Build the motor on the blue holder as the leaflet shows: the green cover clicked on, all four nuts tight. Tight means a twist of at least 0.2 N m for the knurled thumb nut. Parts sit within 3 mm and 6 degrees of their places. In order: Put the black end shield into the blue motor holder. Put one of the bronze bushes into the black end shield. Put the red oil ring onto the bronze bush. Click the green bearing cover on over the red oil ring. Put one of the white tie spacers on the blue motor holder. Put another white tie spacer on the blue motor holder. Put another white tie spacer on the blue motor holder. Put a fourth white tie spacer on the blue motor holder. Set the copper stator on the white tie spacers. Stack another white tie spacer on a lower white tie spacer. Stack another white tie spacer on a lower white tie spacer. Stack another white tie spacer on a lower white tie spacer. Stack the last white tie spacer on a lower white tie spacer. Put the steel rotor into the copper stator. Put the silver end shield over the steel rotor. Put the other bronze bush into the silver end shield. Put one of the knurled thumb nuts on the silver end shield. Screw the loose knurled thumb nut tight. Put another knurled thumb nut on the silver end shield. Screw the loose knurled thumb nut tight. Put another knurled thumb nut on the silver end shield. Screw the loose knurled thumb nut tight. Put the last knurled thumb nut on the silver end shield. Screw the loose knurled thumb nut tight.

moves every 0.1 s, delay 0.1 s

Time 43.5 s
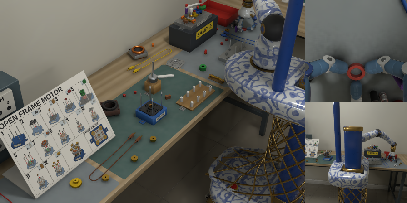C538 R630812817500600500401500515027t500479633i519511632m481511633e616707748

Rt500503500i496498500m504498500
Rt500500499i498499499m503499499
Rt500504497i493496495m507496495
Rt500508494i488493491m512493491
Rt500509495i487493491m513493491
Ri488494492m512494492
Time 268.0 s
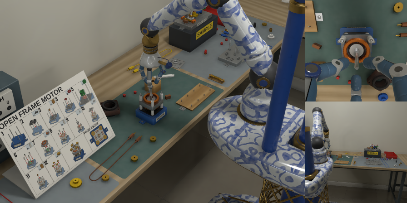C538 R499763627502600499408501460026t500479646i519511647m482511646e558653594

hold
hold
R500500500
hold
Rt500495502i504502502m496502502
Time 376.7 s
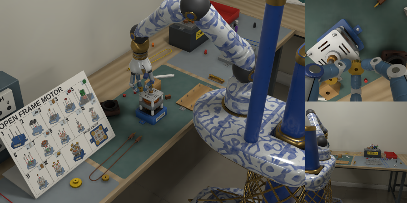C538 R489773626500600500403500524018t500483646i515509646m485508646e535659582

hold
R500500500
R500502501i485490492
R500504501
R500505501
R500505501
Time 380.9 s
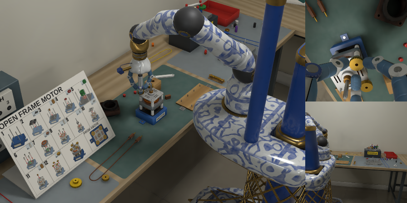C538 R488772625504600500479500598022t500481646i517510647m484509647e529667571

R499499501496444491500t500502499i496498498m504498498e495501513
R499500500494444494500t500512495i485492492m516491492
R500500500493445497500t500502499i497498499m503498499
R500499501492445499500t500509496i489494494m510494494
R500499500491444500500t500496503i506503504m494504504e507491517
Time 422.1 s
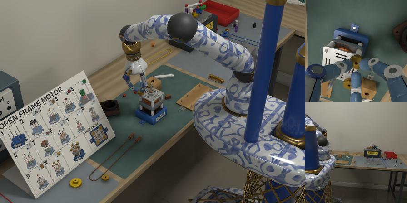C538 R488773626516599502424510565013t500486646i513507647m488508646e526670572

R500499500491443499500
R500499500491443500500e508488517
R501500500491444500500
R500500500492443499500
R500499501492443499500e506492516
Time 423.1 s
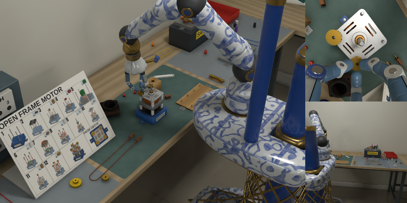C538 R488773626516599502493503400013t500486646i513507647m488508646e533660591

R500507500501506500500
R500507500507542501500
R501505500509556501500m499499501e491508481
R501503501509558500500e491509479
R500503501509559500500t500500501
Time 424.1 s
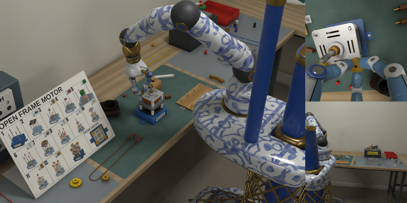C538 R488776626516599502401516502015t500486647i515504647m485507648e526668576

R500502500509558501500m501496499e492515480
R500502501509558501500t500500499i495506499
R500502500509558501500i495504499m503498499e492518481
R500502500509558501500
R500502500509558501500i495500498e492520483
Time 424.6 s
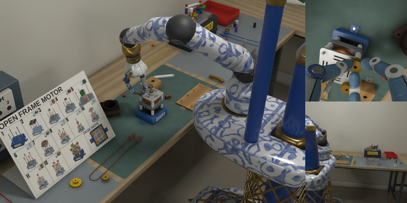C538 R488776626516599502456505590015t500485646i513511647m486507647e523676566

R499502500509558501500m503498498
R499502500508558501500i495498498e492521485
R499502500507549501500m502498499
R499502499504527500500t500502500i498497499
hold
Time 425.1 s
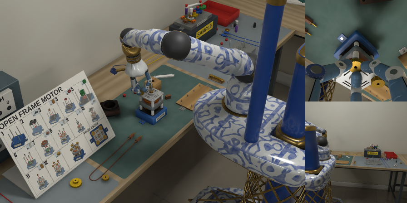C538 R488776626515599502545491589014t500484646i511511646m488507646e520684560

Ri498496499
Rt500502500i499496499
R499501500i499495499
R499498500i499494499
R499495500499492500500t500502500i499494499
R499493500496470500500
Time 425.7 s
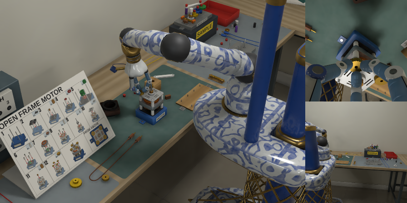C538 R488775626516599502549491586012t500485647i511508646m488506646e520684560

R500494500493451500500i499497499m500501500e508481510
R501496500491444500500t500499500i501501501e508481513
R500498500491444499500i502503501e507482515
R500499501492444499500
R500500500492443500500m499501500
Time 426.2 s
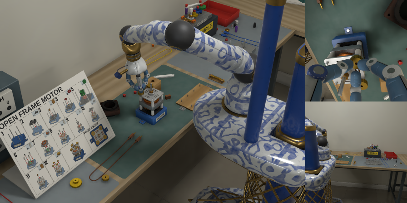C538 R488773626516599502460505591011t500486647i512506647m488506646e524673568

R500500500491442500500e508485517
R500499501491443499500
R500499500491443499500
R500499500491443499500e507488517
R501500500492443499500
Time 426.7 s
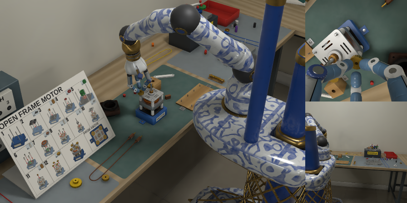C538 R488773626515599502401515505013t500486647i513507647m487507646e528666578

R500500500492443500500
R500499501491443499500e507491518
R501499501491444499500
R500500500491443499500
R500501500491443499500e505495515
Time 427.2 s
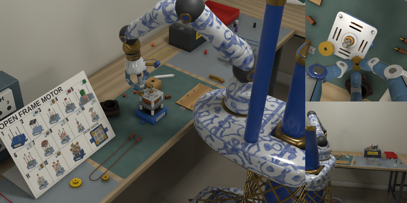C538 R488773626516599502452509413013t500486647i513507647m487507646e532661588

R500503500491444499500
R500506500494461500500
R500508500501505501500
R501507500507542501500e492507486
R501505500509556500500e491508481
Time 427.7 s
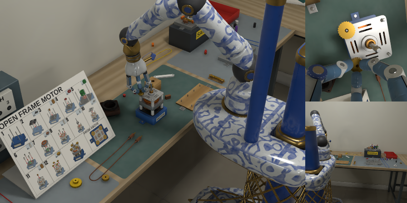C538 R488775626515599502496503400013t500486647i513507647m488508646e532661590

R500503500509558501500e491508481
R500503501509559501500i498502500m498497502
R500503501509558501500i498503500
R500503501509559500500i498503500e492512480
R500502500508559501500m498496500
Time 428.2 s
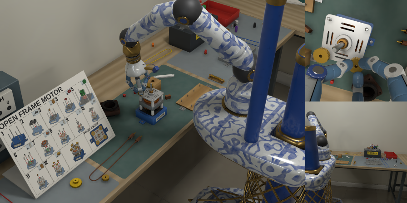C538 R488776626515599502410515458015t500486647i515504646m487510648e528666580

R499502500509558501500m499495499e492514479
R501502501509558500500i496505501m500494499
R500502500509559501500t500499500m501496499e491516480
R499502500509558501500i495505500m502497499
R500502499509558501500i495502499
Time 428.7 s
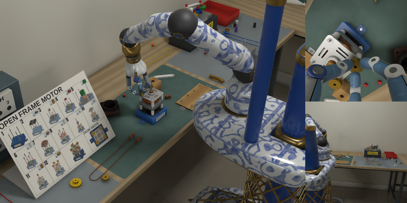C538 R488776626515599502423511562015t500486646i514510648m485506648e524673570

R499502499509558501500i495500498m503499498e492520481
R500502500509559501500
R499502499508558501500i496498498
R499502499508559501500i497497498e492522485
R499503500507550500500i496497498m501498500
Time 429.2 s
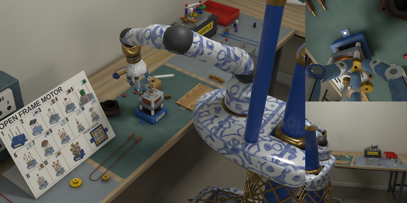C538 R488776626515599502520495598014t500485646i513510647m487507646e520683561

R499502499504527500500
Ri497497498
Ri497496498
Rt500501500
R500501499t500496500i502499498m496498499
R500496499t500491500i507502498m491501499
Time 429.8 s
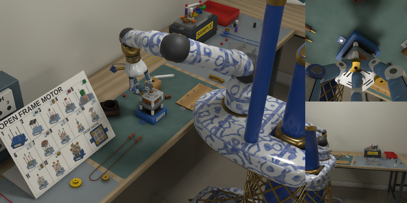C538 R488776626516599501551490585014t500484647i512509647m488509646e519685560

R500492499499493501500t500490500i508502499m490502500
R500492500497474500500t500494500i507503501m494504501
R500495500494458500500t500499500m498503501e506485508
R500498501493452500500i501501501m500504501e505485511
R500499501493451500500t500502500
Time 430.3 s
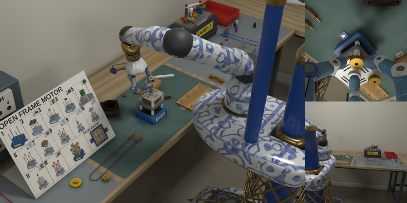C538 R488773626515599502509497600031t500475647i520511646m480510646e522679563

R500500500493451499500t500501500
R501500500493452500500e507484514
R501499500493452503500
R502499501494452507500
R503499501495451510500e521473520
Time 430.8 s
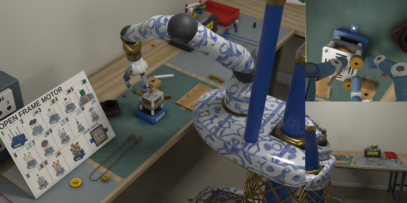C538 R488773626512599502425507566031t500476647i520512646m480512647e528667572

R502501500497459510500
R501507500498478506500
R500511500499494502500
R500511500
R501508500
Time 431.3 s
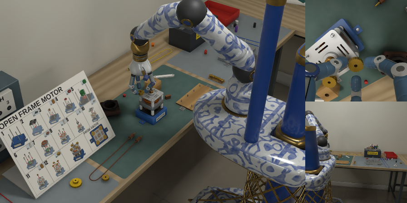C538 R488776626500600500403500524031t500476647i520512646m480512647e531663578

hold
R500501500
hold
hold
R500498500t500504500i497498500m504498500
R501497499t500505500i492496500m504497500
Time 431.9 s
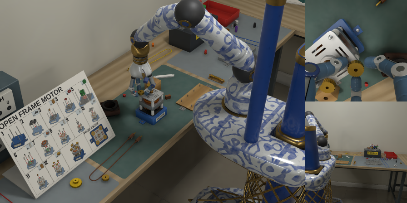C538 R489778626500600500403500525029t500477647i520511646m480512647e531663578

Rt500505500i496498500m504497500
R500500500t500505500i496498500m505497500
R500501501t500505500i501500500m501500500
R500501500500501500500t500507497i491495496m509495496
R500501500500509500500t500514492i480489488m519489488
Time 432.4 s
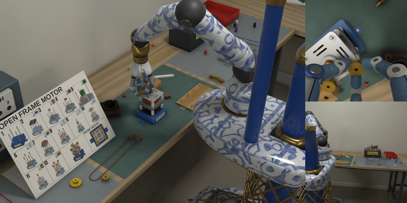C538 R489777626500600500403500525021t500482647i517509647m484510647e531663578

R499501500500518500500t500522487i472484480m528484480e496505492
R500500500500521500500t500522487i472485480m527483480
R500499500500522500500t500521488i471487481
R500499500500523500500i471490481m525481481
R499499500500523500500i469491481m523480481
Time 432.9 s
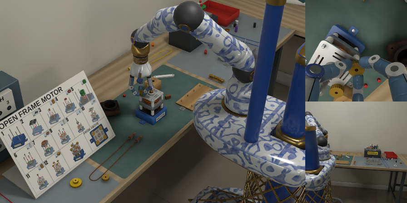C538 R489778626500600500420500560017t500484646i517504645m488512646e530665574

R499499500500522500500i469493481m522479481e496507491
R499499500500522500500
R500499500500522500500i468494481m522478481
R500499500500522500500
R500499500500523500500i468495481m522476481
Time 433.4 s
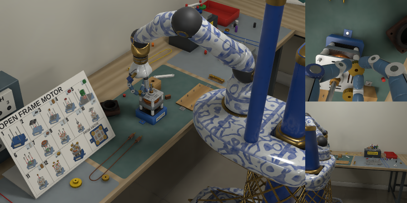C538 R489778626500600500451500587017t500484646i516504645m488512646e528668570

R500499500499522500500
R500499500499516500500i467496481m521475481e496506494
R500499500500511500500
R500499500500509500500t501520488i467497481m521474480
R500499500500508500500
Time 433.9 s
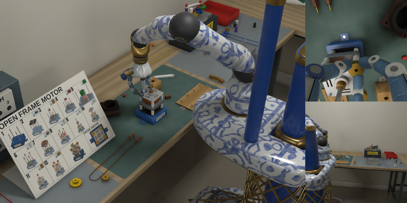C538 R489778626500600500477500597017t500484646i516504645m487512646e527671567

R500500500500508500500t501520488i466498481m521473480
R500499500500508500500
R500499500500508500500
R501500500500508500500
R500500500500508500500t501521488i471492481m520473480
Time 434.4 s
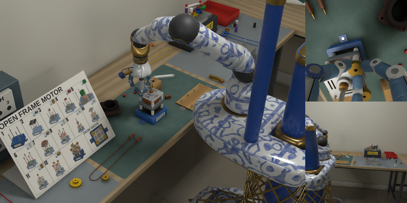C538 R489778626500600500491500600017t500483646i508514645m487510646e526672567

R500499499500508500500t501522488i477486483
R500500500500500500500
Rt501522488i478485484
hold
Rt501522487i479484484
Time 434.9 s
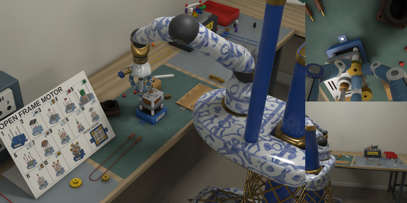C538 R489778626500600500493500600017t500482646i509513645m486509646e526672567

hold
Rt501520489i482485487m522479482
R501499499500497500500t500510496i491493495m510491494
R501498498500491500500t500501500i500501500m500500501
R501498498500488500500t500499500i500501500m499500500
R501498498500488500500t500498500i501500500m498500500
R500498499500487500500t500498500i501500499m498500499
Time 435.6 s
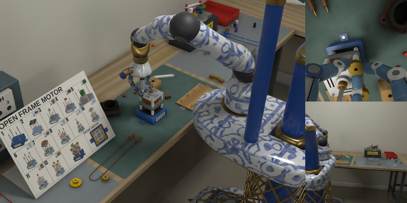C538 R489777626500600500477500597022t500481646i510515646m484511647e527670568

R500498500500487500500t500496500i503500499m497500499
R500499500500490500500t500498500
R500500500500493500500
R500500500500485500500t500499500i504499501m498501500e501498503
R501499500500470500500i505498501
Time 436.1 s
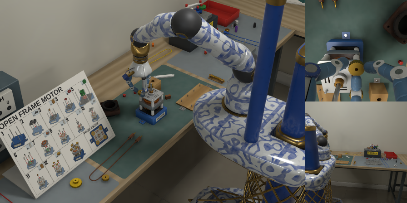C538 R489777625500600500455500589027t500478646i514515645m481511646e528668570

R501499501500462501500i506497501
R500500501500460501500i504498501e505491512
R500500500500460500500i503499501
R500500500500460500500
R500499500500472500500
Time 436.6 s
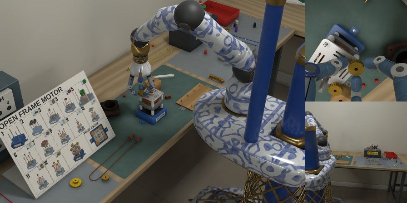C538 R489777625500600500409500542030t500477646i519512646m480512646e530664575

R500499500500488500500
hold
hold
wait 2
R500501500t500503500i497498500m502498500
R500502500t500505500i496497500m507496500
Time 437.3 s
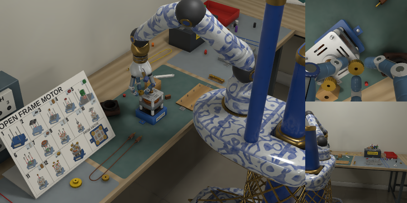C538 R489777626500600500403500525029t500478646i519512647m480511646e531663578

Ri496497500m503498500
R500501500t500505500i496497500m504498500
Rt500499500i496497500m499500500
R500501500500502500500t500504498i494497497m506496497
R500501500500509500500t500513493i484491490m517490490
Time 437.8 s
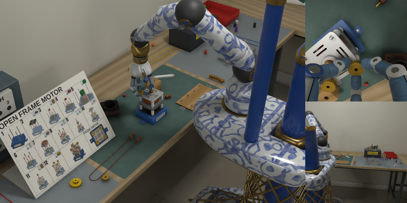C538 R489777625500600500403500525022t500481647i515509647m483510647e531663578

R501500500500518500500t500518491i481489487m521488487e497504492
R501500500500522500500t500516492
R500499500500522500500i480491488
R500499500500522500500t500514493i480493488m518486488
R500499500500522500500i479495489m516484489
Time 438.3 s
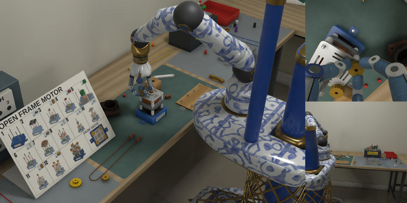C538 R489778626500600500420500560017t500484645i516504645m487512645e529665574

R500499500500522500500t500515493i476496488m517482488e497506491
R500499500500522500500t500517491i473496485m518479485
R500499500500523500500t500519490i470496483m519476483
R500499501500522500500t500520489i469497482m520474482
R500499501500517500500i468499482m518472481
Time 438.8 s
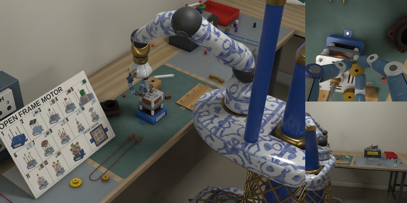C538 R489778625500600500451500587017t500484645i516500645m491515645e528668570

R500499501500511500500i468502483m516470482
R502499501500508500500i470504484m516469481
R503499501500508500500i471506485m516468481
R503499501500507500500t501520488m515467480e498504496
R503499500500508500500t501521488i472504485m515466480
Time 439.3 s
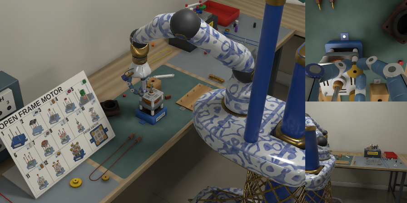C538 R488778626499600500467500594015t500484645i511504644m490515645e527670569

R504499500500514499500
R504500500499519499500t501521488i474502486m515465480
R504500500499516500500t501522487
R501499500500497500500t501522487i475503487
Rt501521488i475504487
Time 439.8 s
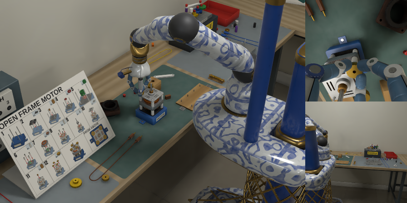C538 R487777626499600500483500599014t500484645i510505644m490515645e526671568

Rt501522487m515465479
Rt501522487i479502489
hold
Rt501517491i486498493m515472484
Rt500506497i495500498m506492496
R503499499t500499500i500501500m499500500
Rt500499500i500501500m499500500
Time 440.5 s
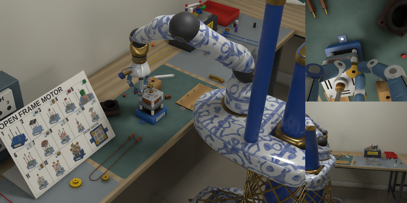C538 R488777626499600500480500598017t500482646i510506643m489516646e527670568

R502499500t500498500i500502500m498500500
R502498500t500498500i500502500m497499500
R502496500t500497500i501502499m496500500
R501483500t500499500i501502499
R500469498500499500500t500499500e514488494
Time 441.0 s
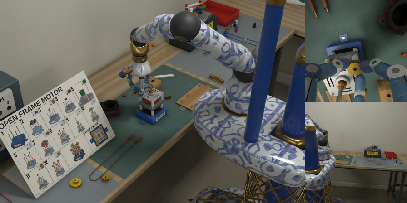C538 R488774626499600500481500598023t500479646i512509643m485517646e528669568

R498464490500497500500t500499500i505502502m497498500e518487490
R494467480500495500500t500498501i506502503m497496501e519488487
R489481466500493500500i506502503m497496501
R486495454500491500500i504501502m498497500
R484502448500490500500t500499500i503501501
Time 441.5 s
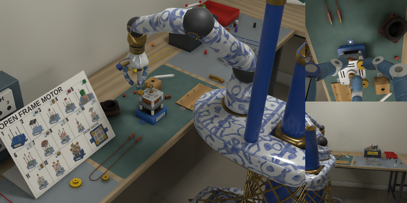C538 R484761614498600500472499596029t500477647i518511646m481513647e536664562

R484504448500490500500
R484506449500490500500m499500500e507507479
R484508449499489501500e505509480
R484509449499489501500e504510481
R484509450499490501500e503511483
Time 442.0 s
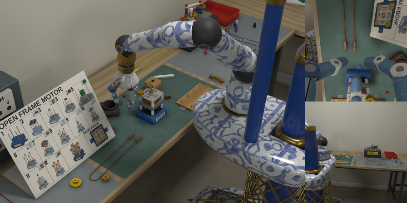C538 R475764586498600500454499589031t500477647i520512646m480512647e541666550

R485510451500490501500e501512484
R485512450500490501500e500513484
R485514451499490501500e498515485
R485516452499490501500e496518485
R485519453500490501500e495520486
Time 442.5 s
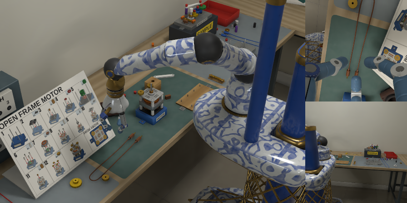C538 R466772556497600500436498577031t500477647i520512647m480512647e541676539

R485522454500490502500e494522487
R486527457499489502500e492525488
R488532462499490501500
R491536475500492501500
R495536488500494502500
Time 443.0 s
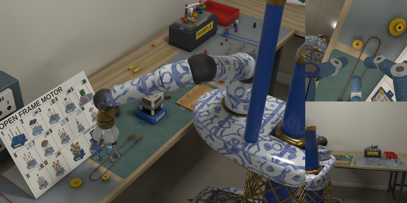C538 R459788534496600500423497564031t500476647i520512647m480512647e536691533

R498523496499496502500
hold
R500500501
hold
R500502501t500497500i503501500m498501500
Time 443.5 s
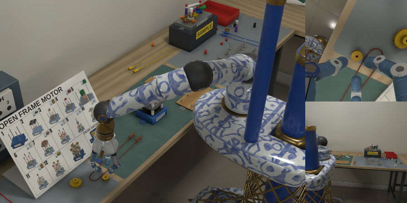C538 R459794533495600499421496561031t500476647i520512647m480512647e535694532

R498515501m497501500
R497529501
R498530501i501501500e493520497
R499522500
R501511500
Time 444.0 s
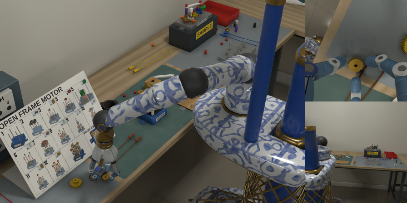C538 R458806533495600499421497561037t500474647i523513647m477513647e532701532

hold
hold
hold
Rt500503500i498499500m503499500
Rt500505500i496497500m504498500
Rt500505500m504498500
